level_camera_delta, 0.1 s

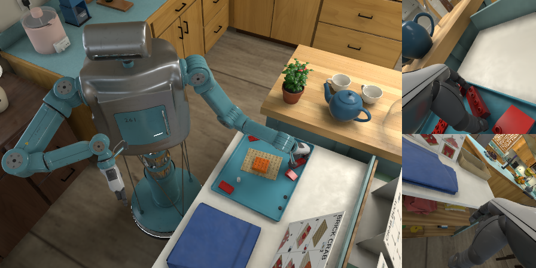R -367 1147 639, 0 100 0, 35 0 -94, 54, tips 15 0 124, 16 95 125, 6 43 74. L 363 1281 851, 0 100 0, -88 0 -47, 48, tips 15 -4 124, 15 -89 126, 6 -44 74. Base. Camera 2130, -4 78 62, 100 6 0

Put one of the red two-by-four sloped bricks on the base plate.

R500500500500500500501t500500500i500500500m500500500 L500501500500500500499t500501501i500500500m500500501 B500500500
